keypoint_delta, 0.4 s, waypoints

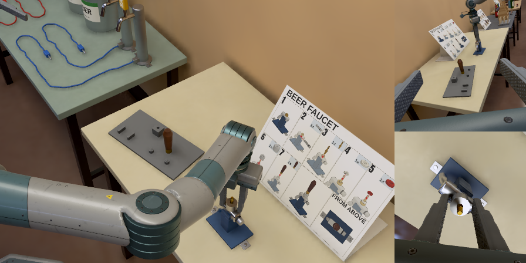R 96 1088 751, 0 100 0, 92 0 -39, 40. L -577 880 1246, 87 16 -46, -48 9 -87, 128. Base. Camera 1209, 0 73 68, 100 0 0

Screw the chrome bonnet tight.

R500500500503500446496500555 L500500500500500500500499500
